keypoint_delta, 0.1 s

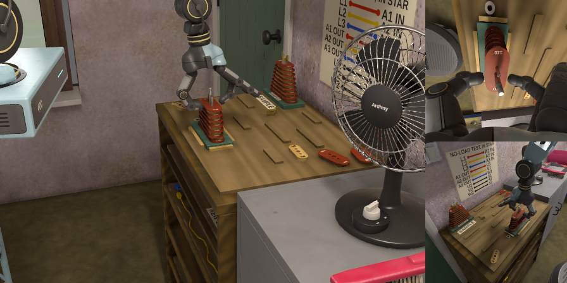R -11 533 1381, 16 99 -3, 94 -14 30, 46, tips 0 -36 158, 30 121 161, 0 33 160, -30 124 158. Camera 642, -1 42 91, 100 1 0

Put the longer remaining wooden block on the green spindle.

R500499499496501499505500502t500500500i500504496m500500500r500500499
